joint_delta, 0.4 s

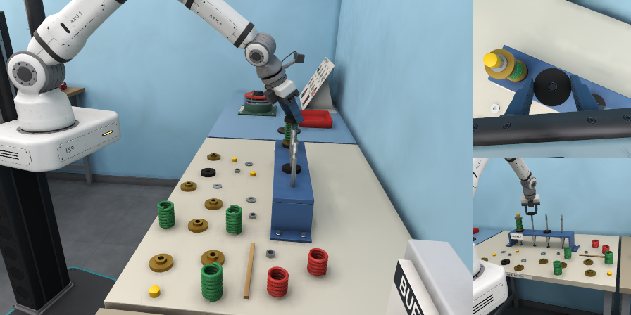R joints -18 44 84 28 26 133, 738 265 233, 39 34 -86, 67 -75 0, 51. Torso joints 591. Base. Camera 928 -724 507, -32 87 -38, 94 35 1

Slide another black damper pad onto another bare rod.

R500545509564454430486 B500500500
